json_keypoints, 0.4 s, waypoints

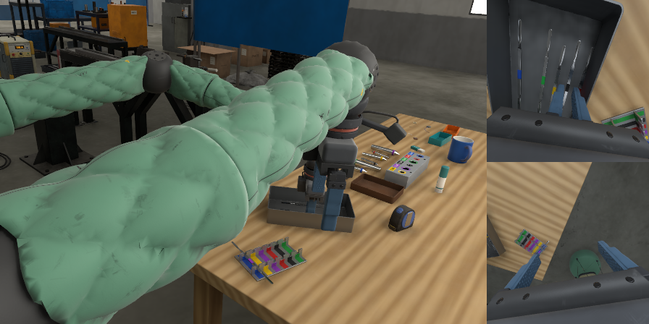R 874 101 295, 0 0 -100, 0 -100 0, 110. L 930 502 28, 0 0 -100, -6 -100 0, 16. Camera 754 -448 601, -2 91 -41, 100 5 6
{"right": {"points": [874.5, 101.4, 414.9, 874.3, 166.1, 294.7, 874.3, 36.1, 295.0]}, "left": {"points": [929.8, 501.8, 148.1, 928.7, 484.0, 28.1, 930.9, 519.8, 28.1]}}

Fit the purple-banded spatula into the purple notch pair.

{"right": {"points": [873.8, 100.9, 415.4, 873.8, 165.8, 295.3, 873.8, 35.8, 295.5]}, "left": {"points": [919.8, 489.1, 195.5, 918.4, 471.2, 75.5, 921.5, 506.9, 75.5]}}
